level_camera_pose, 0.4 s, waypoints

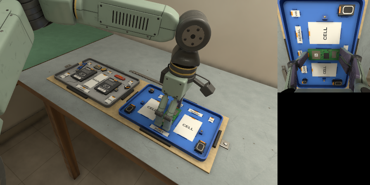R 120 365 368, 0 100 0, -56 0 -83, 91. Camera 381, 4 62 78, 100 -7 0
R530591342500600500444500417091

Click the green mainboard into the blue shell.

R530591342500600500444500417106
